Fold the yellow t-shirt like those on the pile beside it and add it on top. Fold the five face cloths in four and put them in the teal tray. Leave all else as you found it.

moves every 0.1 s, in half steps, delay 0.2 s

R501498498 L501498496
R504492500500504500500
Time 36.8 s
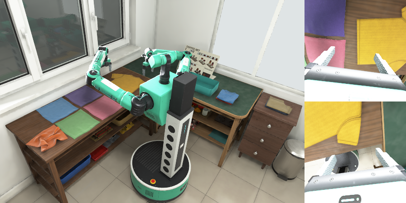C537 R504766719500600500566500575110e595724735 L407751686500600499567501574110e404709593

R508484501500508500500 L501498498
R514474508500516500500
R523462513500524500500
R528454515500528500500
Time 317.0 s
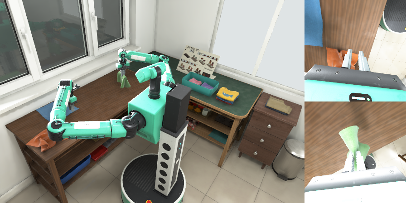C537 R447754679500600499586500551008e536721695 L368759559500600499579499438019e381721467

hold
hold
hold
hold
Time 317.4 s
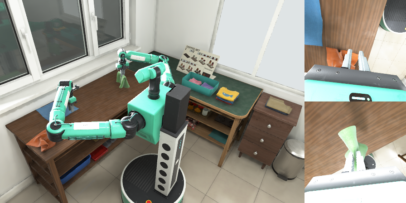C537 R447753679500600500586500551008e537721695 L368759558500600499579499438019e381720467

hold
hold
hold
hold
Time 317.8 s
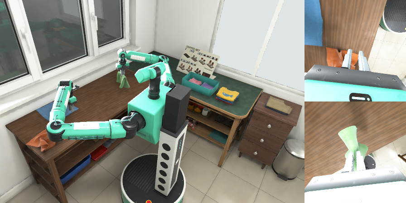C537 R447753678500600500586500551008e536721695 L368759558500600499579499438019e381720467

hold
hold
hold
hold
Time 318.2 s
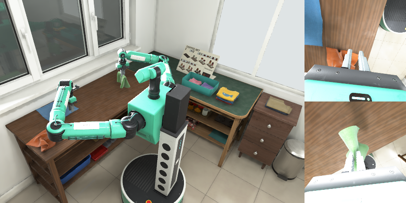C537 R447753678500600500586500551008e536721695 L368759558500600499579499438019e381721467

hold
hold
hold
hold
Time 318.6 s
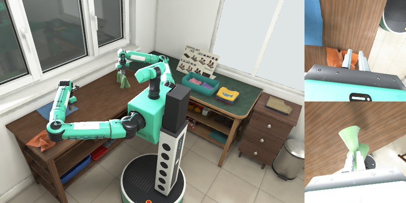C537 R447753678500600500586500551008e536721695 L368759558500600499579499438019e381721467

hold
hold
hold
hold
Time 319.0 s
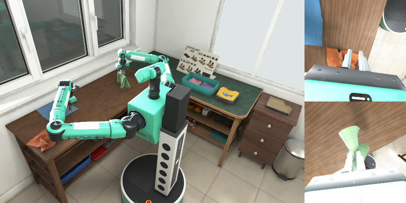C537 R447753678500600500586500551008e536721695 L368759558500600499579499438019e381721467

hold
hold
hold
hold
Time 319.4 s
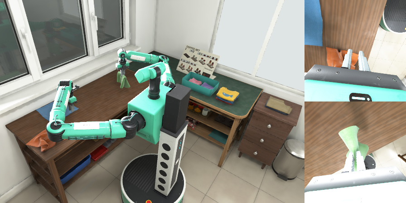C537 R447753678500600500586500551008e536721695 L368759558500600499579499438019e381721467

hold
hold
hold
hold
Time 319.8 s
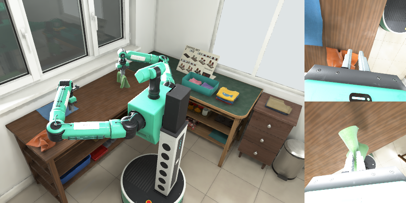C537 R447753678500600500586500551008e536721695 L368759558500600499579499438019e381721467

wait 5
R512498509500504500500
R525496518500508500500
R543496532500512500500
R554496543500514500500
R563496548500516500500
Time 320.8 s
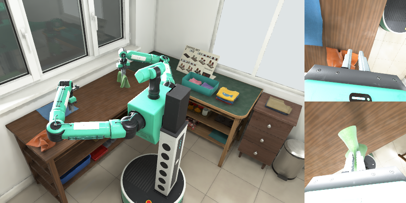C537 R450753681500600500588500548008e542722696 L368759558500600499579499438019e381721467

R565496549500516500500
R567496548500516500500
R567496548502518501500
R570498547503518499500
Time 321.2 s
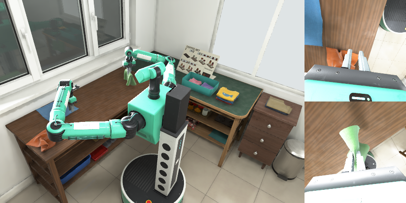C537 R465753693500600499593500537008e556724695 L368759558500600499579499438019e381721467

R569498544501518498500
R569496542500518500500
R570496540500516500500
R570496540500516500500
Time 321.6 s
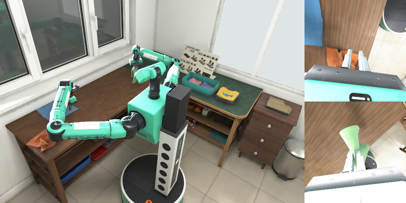C537 R478753702500600500597500526008e569726693 L368759558500600499579499438019e381721467

R571498539501518498500
R569498538501518498500
R570498536500518500500
R570498534500516500500
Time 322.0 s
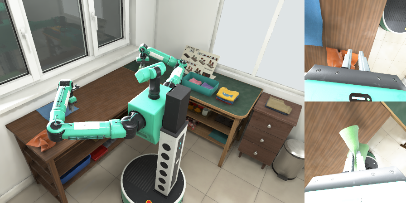C537 R494752712500600500599500514008e581728689 L368759558500600499579499438019e381721467

R570496534502516501500
R570496534502518501500
R571498532500518500500
R571498532501516503500
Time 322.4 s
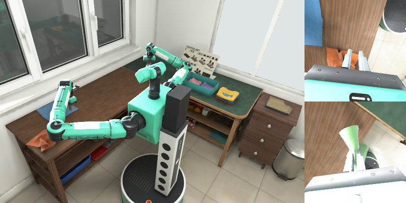C537 R511752721499600500600501501008e592730685 L368759558500600499579499438019e381721467

R570498530503516508500
R571498526503516510500
R574498525503518508500e541516471 Le499500504
R575498523503518508500
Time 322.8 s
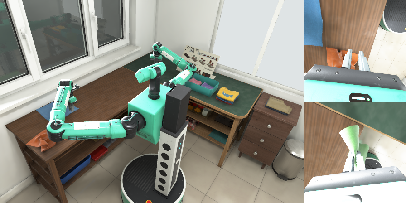C537 R524753727496600501600504491008e602732678 L368759558500600499579499438019e381721467

R576498521503516510500
R578498520503516510500
R579498518503516510500
R578500515503516508500
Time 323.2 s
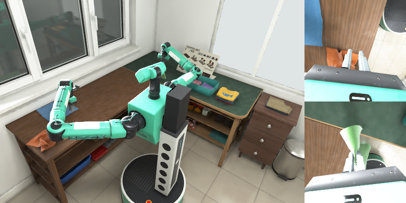C537 R541753733489599504597511479008e611735671 L368759558500600499579499438019e381721467

R578500515503516508500
R580498514503516510500
R580498514503518510500
R578500515503516510500e527498470
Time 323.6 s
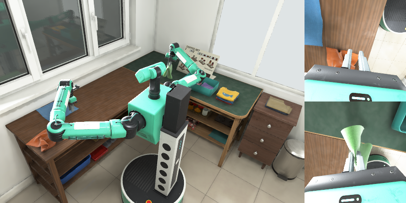C537 R560753737483598507593519468008e619737663 L368759558500600499579499438019e381721467

R578500515503516510500e528488468
R576500515506516511500e530490462
R576502515509516514500e527502465
R575506517510514519500e521520468
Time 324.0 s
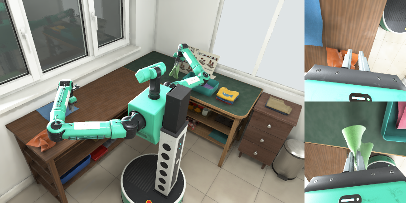C537 R577754741476596512587526458008e625736655 L368759558500600499579499438019e381720467

R573510516512512520500
R571516515514512520500
R572520513514512520500
R568518514514512520500
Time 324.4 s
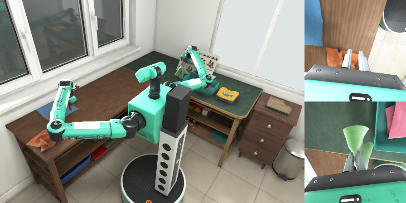C537 R591756745466592521579539453008e630741647 L368759559500600499579499438019e381720467

R562516511512512520500
R548512508509510514500
R531508504507506509500
R514502501
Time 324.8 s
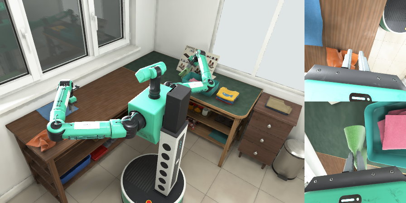C537 R606761748455583532568555451008e632746642 L368759558500600499579499438019e381720467

hold
hold
hold
R500496496501500503500
